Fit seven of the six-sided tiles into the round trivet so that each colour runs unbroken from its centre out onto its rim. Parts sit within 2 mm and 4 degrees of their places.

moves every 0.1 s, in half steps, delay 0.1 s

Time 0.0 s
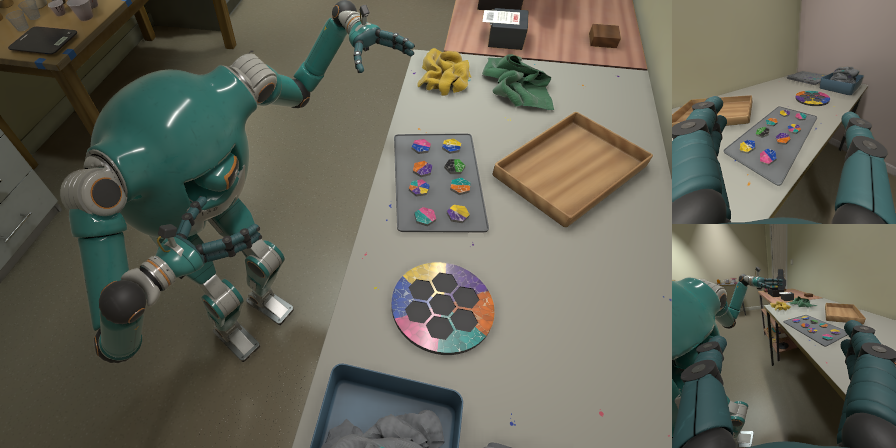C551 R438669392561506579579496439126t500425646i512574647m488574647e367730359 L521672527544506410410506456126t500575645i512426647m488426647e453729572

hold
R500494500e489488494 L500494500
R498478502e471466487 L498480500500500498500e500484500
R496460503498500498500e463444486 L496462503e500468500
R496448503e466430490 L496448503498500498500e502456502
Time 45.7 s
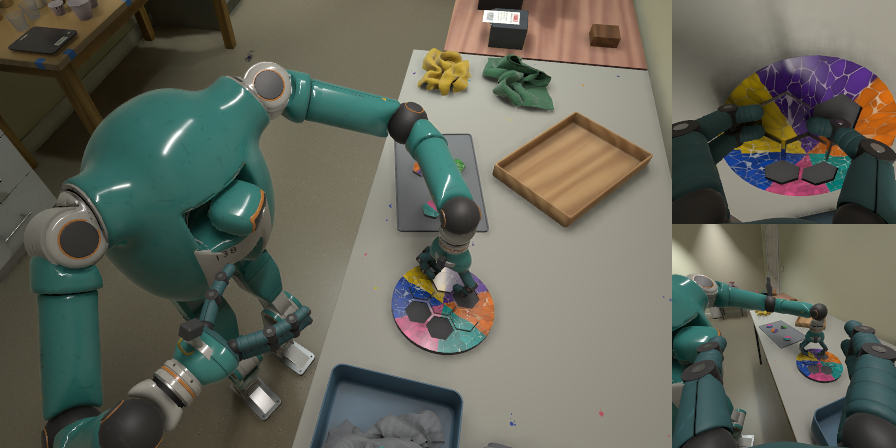C551 R466647336559506580581496441126t500425646i512574647m488574647e381696303 L548727389499600499572500431042t500532631i512472631m488473631e530674462

L500490500t500503505i500496500m500496500
L500482502500502500500t500501500i500495502m500494502
L500478510500506500500t500500497m500496502
L500480524500512500500t500500497i500498502
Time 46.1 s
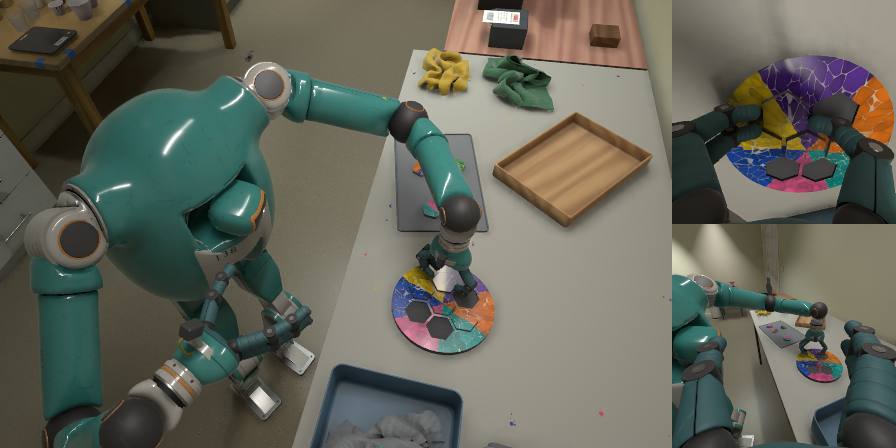C551 R466646336559506580581496441126t500425646i512574647m488574647e381696303 L548725390499600499572500430049t500534635i512468631m488469632e531673462

L499484547500522500500
L499486571500534500500
L497490598500546502500
L496494616500558502500
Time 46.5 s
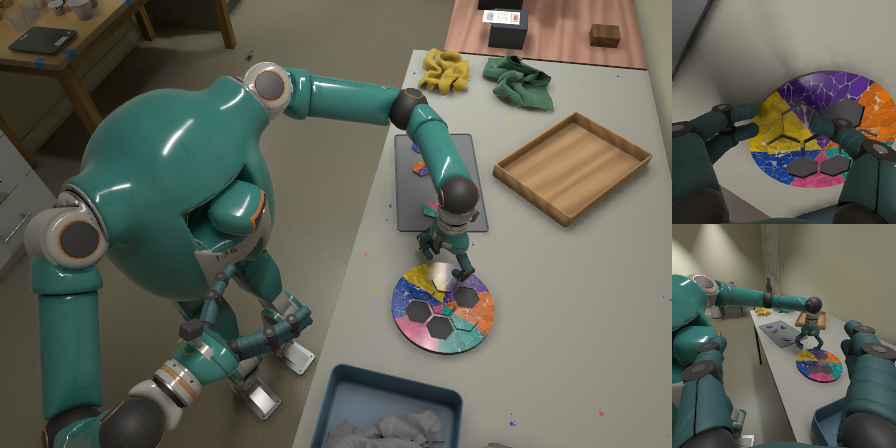C551 R466646336559506580581496441126t500425646i512574647m488574647e381696303 L548721399500600499559500420051t500534632i512466633m488466633e531670472

L496496626500562502500
L498498626500562500500
L498500626500562500500
L496500628500564502500
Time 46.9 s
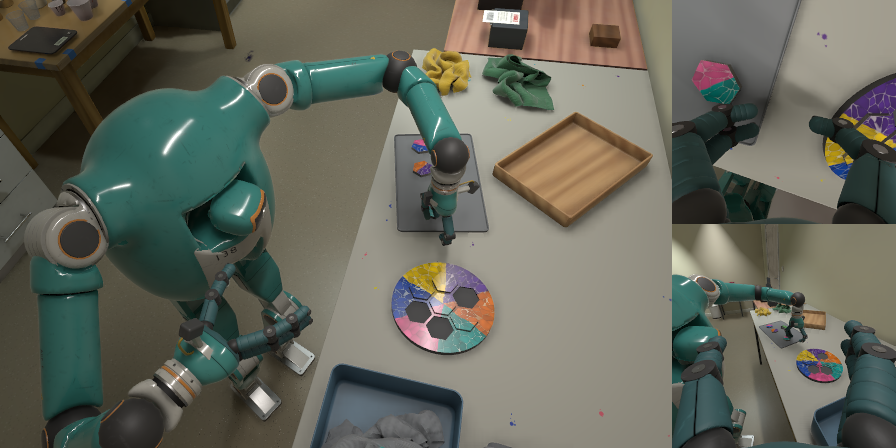C551 R466646336559506580581496441126t500425646i512574647m488574647e381696303 L547720426500600499519500402051t500534632i512466633m488466633e525660497

L496500628498564502500
L496502626498562500500
L496504626500562500500
L498504624500562500500
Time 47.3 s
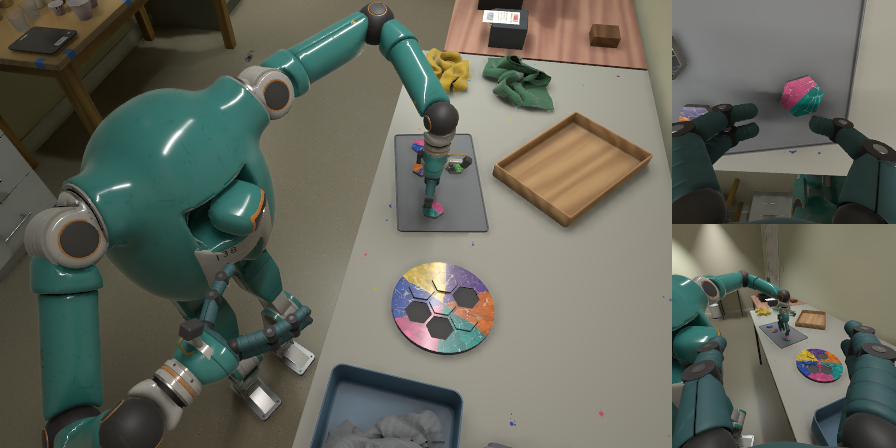C551 R466646336559506581581496441126t500425646i512574647m488574647e381696303 L546721454499600499472499404051t500534632i512466633m488466633e513639517

L499506606500554500500
L499506583500542500500
L501506557500528500500
L501506534500516500500
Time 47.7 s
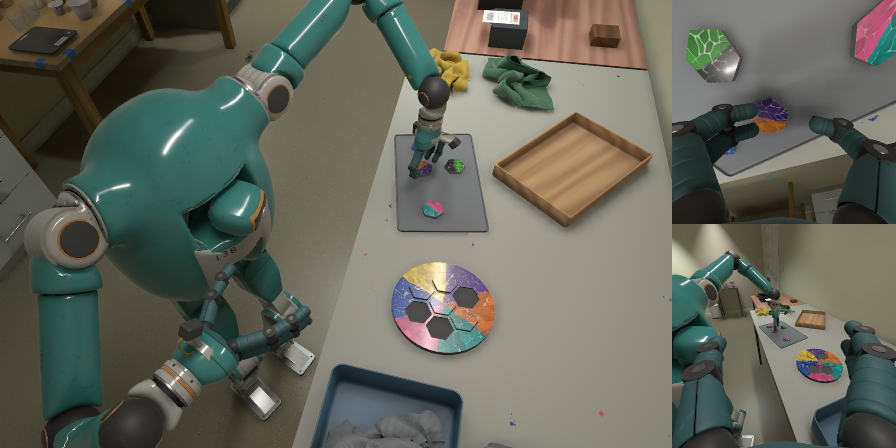C551 R466646336559506580581496441126t500425646i512574647m488574647e381696303 L545722476499600499437499422051t500534632i512466633m488466633e503617517

L498504514500508500500
L499502504
hold
hold
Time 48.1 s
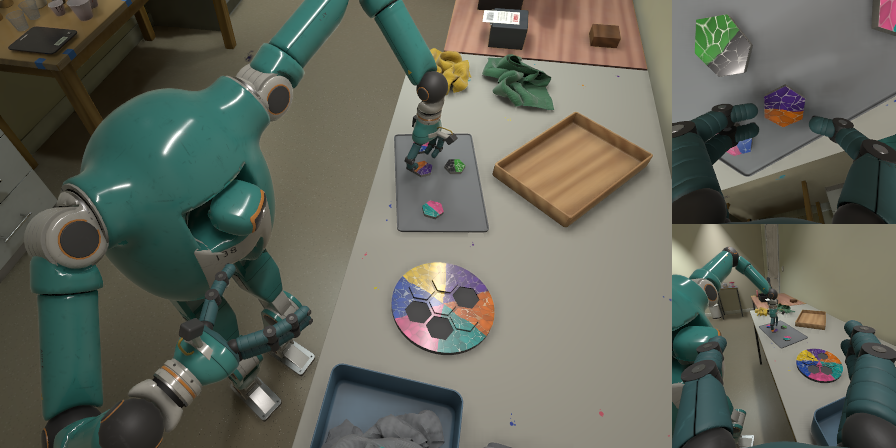C551 R466646336559506580581496441126t500425646i512574647m488574647e381696303 L545723481499600499431499427051t500534632i512466633m488466633e502615517

hold
L500508498502502500500
L500516498502502498500
L498522498
L498524498
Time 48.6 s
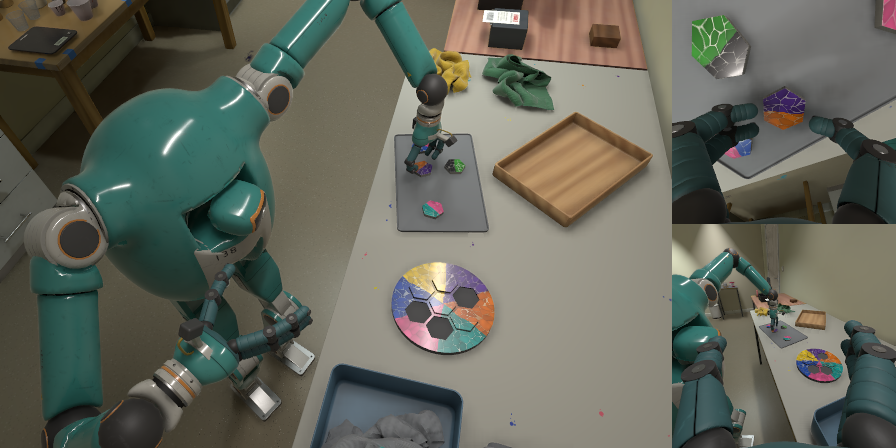C551 R466646336559506580581496441126t500425646i512574647m488574647e381696303 L546724480500600500431500428051t500534632i512466633m488466633e503616517

L500522498
L500516500
L502508500
hold
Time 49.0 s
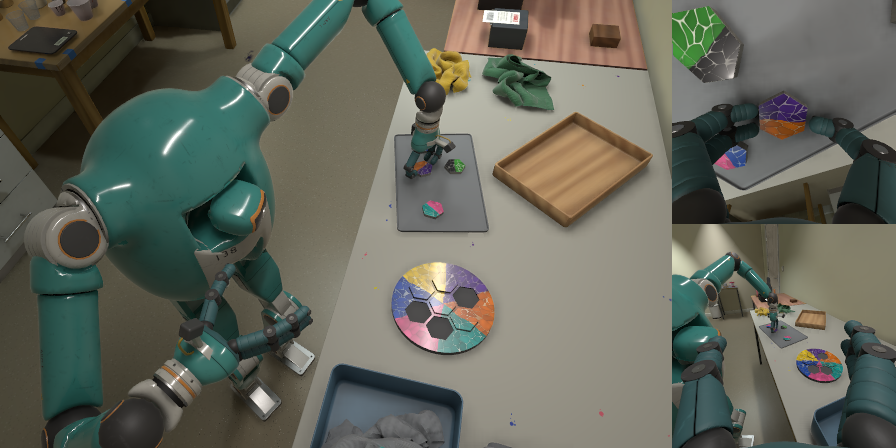C551 R466646336559506580581496441126t500425646i512574647m488574647e381696303 L545729480500600500431500428051t500534632i512466633m488466633e504620518

L500500500
hold
hold
Lt500496498i500504498m500504498
Lt500495498i500505498m500505498
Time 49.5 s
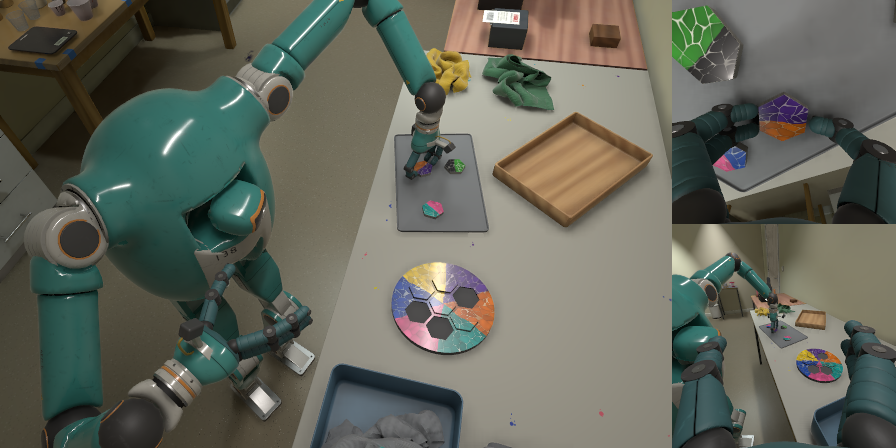C551 R466646336559506580581496441126t500425646i512574647m488574647e381696303 L545729480500600500431500428050t500534632i512466633m488466633e505621518

Lm500504498
Lt500503501i500503499m500503499
Lt500501501i500499500m500499500
Lt500498500i500500499m500500499
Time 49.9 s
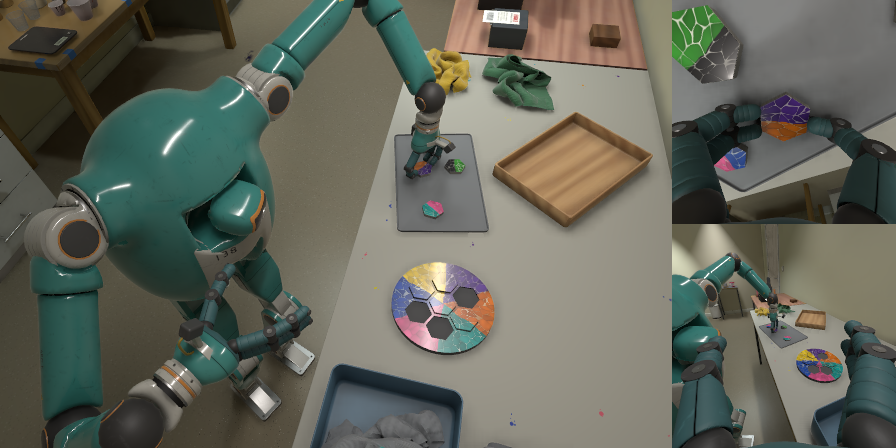C551 R466646336559506580581496441126t500425646i512574647m488574647e381696303 L545729480500600500431500428045t500533631i512470631m488470631e505621518

hold
L500498500t500496498i500503499m500503499
L500496500
L500496500t500496498i500504499m500504499
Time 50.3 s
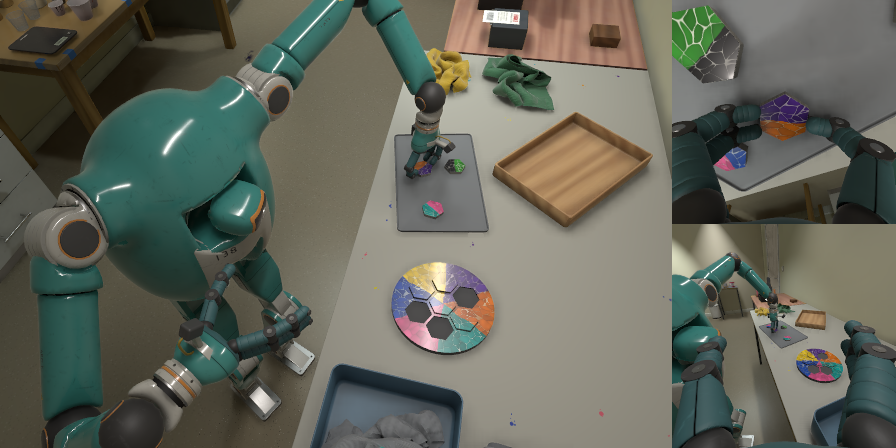C551 R466646336559506580581496441126t500425646i512574647m488574647e381696303 L545729480500600500431500428042t500530630i512470630m488471631e505620518

L500496500i500504499m500504499
L500494500t500496498
L500490500t500495498i500505499m500505499
L500484500t500494498
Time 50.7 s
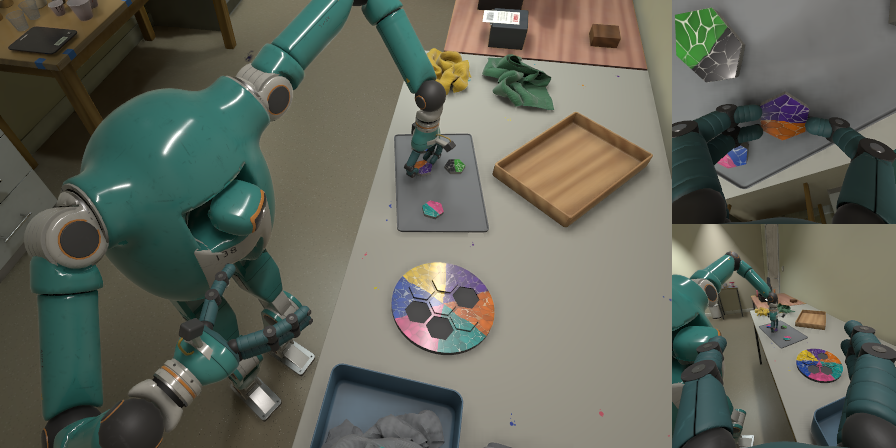C551 R466646336559506580581496441126t500425646i512574647m488574647e381696303 L545728480500600500431500428042t500530630i512471630m488471631e504620518

L500478498i500506498
L501476492500494500500t500493498m500506498
L503474481502486500500
L506478465500474500500t500492497i500507498m500507498
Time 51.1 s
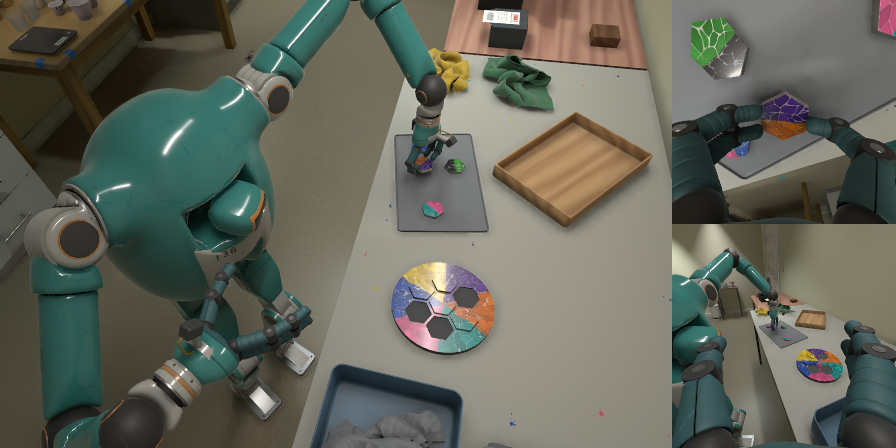C551 R466646336559506580581496441126t500425646i512574647m488574647e381696303 L545723479501600500433500426042t500530630i512471631m488471631e503616517

L508482448500460500500
L511488427500446500500
L512492411500434500500
L513496405500428500500
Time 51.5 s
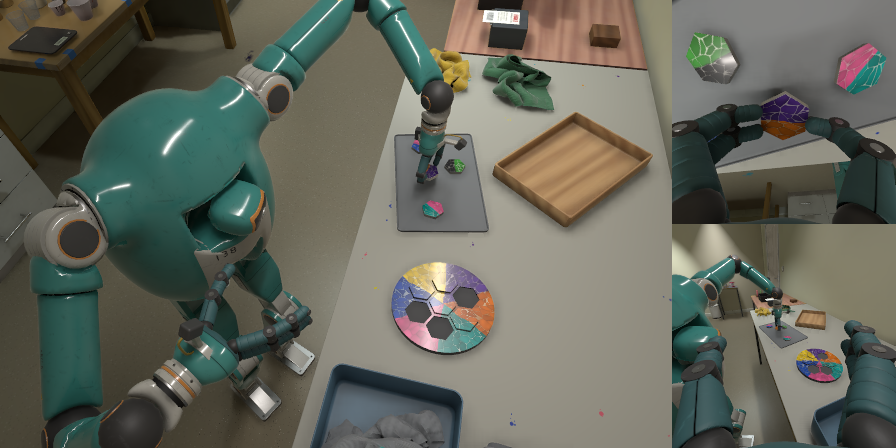C551 R466646336559506580581496441126t500425646i512574647m488574647e381696303 L547719466500600500461500408042t500530630i512471631m488471631e506623518

L515498402500426500500
L512500401500426500500
L511500403500428498500
L511500403500428498500
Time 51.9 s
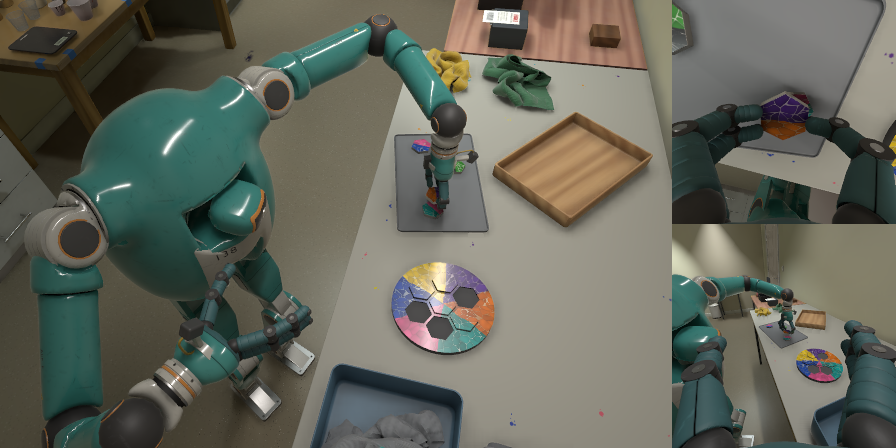C551 R466646336559506580581496441126t500425646i512574647m488574647e381696303 L550719445500600500515500401042t500530630i512471631m488471631e516649513

L511500405500428500500
L513500405500426500500
L513500405500426498500
L511500405500428498500t500491497i500508497m500508497
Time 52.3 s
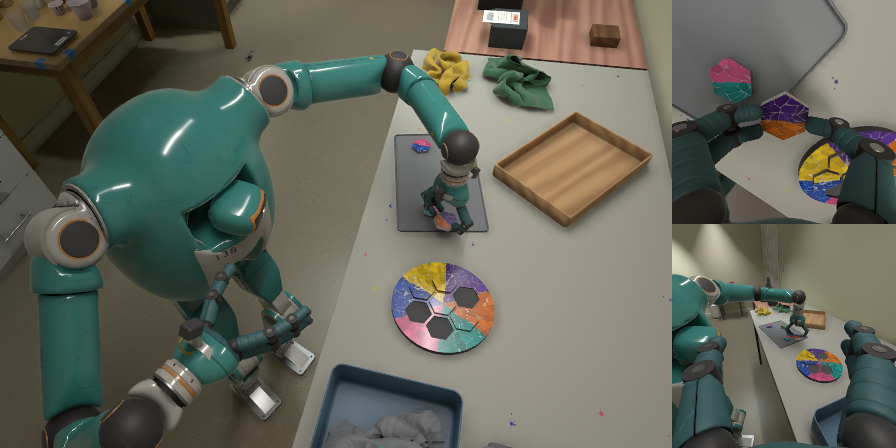C551 R466646336559506580581496441126t500425646i512574647m488574647e381696302 L553719424500600500565500424042t500530630i512471631m488471631e526663496

L511500405500428498500
L511500403500428500500
L511502403500428500500
L511504405500426498500
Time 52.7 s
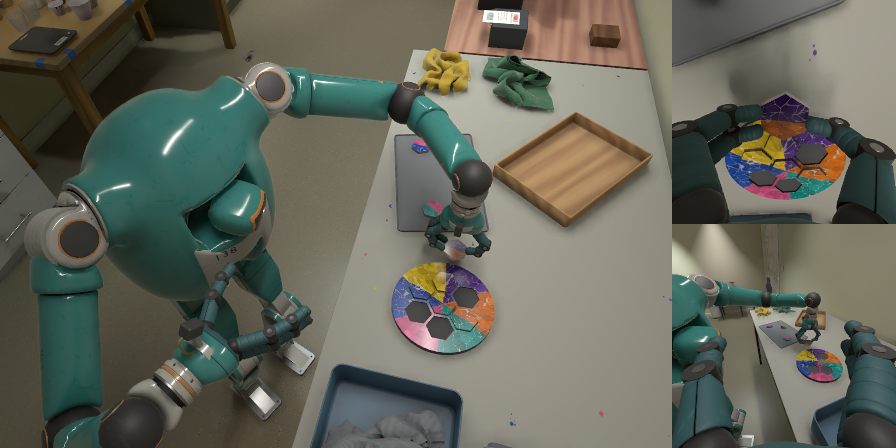C551 R466646336559506580581496441126t500425646i512574647m488574647e381696303 L555719403499600500595501468042t500530630i512471631m488471631e530670475

L511506407498428498500
L510508421498440498500
L508510438500454498500
L505510459500468498500
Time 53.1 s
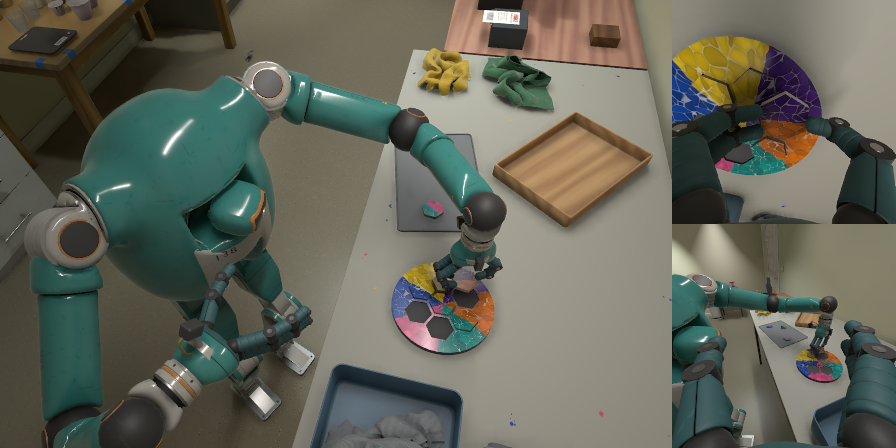C551 R466646336559506580581496441126t500425646i512574647m488574647e381696303 L557721384499600500599501516042t500530630i512471631m488471631e530672455

L502508475500480498500
hold
L502502498
hold
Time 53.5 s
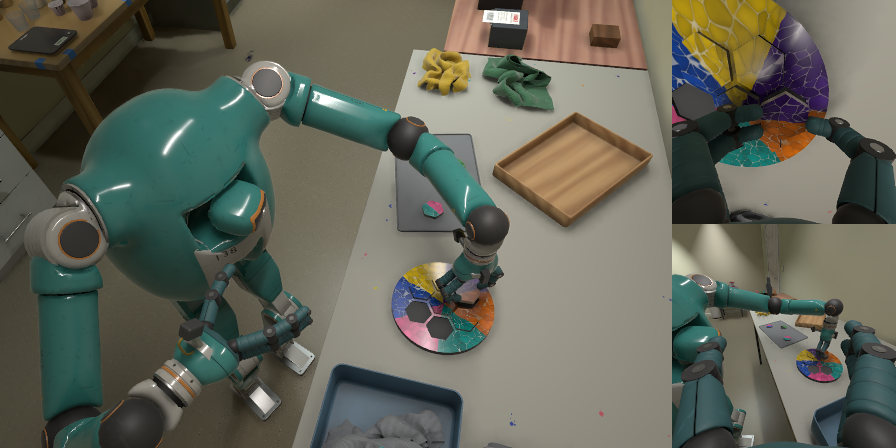C551 R466646336559506580581496441126t500425646i512574647m488574647e381696303 L558722380500600500596500529042t500530630i512471631m488471631e529673448

L500500500
hold
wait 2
L500504500498498500500
L500508500
